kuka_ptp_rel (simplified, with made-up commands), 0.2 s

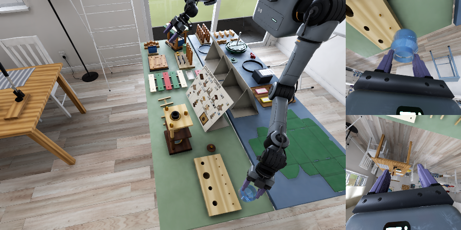R joints 48 54 -46 117 -72 -52 103, 567 -271 467, 71 -3 -71, -25 92 -29, 74. L joints 7 9 56 77 -6 -63 -2, 358 686 169, 28 31 -91, -76 65 -1, 53. Torso joints 786. Base. Camera 718 808 974, -9 -62 -78, -98 18 -3

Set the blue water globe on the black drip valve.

L: PTP_REL {A1 -0.57, A2 -1.44, A3 -2.30, A4 5.07, A5 1.58, A6 -3.54, A7 0.92}
L: GRIP(42.6)
